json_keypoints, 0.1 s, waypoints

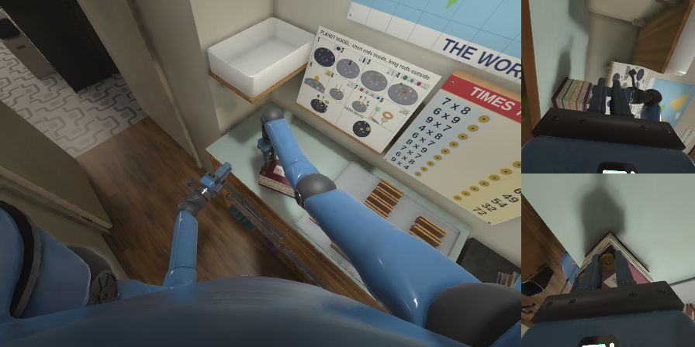R 637 12 114, 0 0 -100, 59 -81 0, 26. L 556 178 140, 87 -49 0, 0 1 100, 13. Base. Camera 98 6 857, 52 4 -85, 8 -100 0
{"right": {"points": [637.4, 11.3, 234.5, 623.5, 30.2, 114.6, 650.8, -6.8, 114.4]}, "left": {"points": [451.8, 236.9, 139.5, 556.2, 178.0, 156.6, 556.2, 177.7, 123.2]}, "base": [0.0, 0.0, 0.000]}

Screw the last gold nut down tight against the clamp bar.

{"right": {"points": [637.3, 11.3, 234.9, 620.9, 34.1, 115.0, 653.0, -10.5, 114.7]}, "left": {"points": [452.2, 236.7, 138.3, 555.9, 176.5, 155.7, 555.9, 176.3, 122.3]}, "base": [0.3, 0.3, 0.000]}
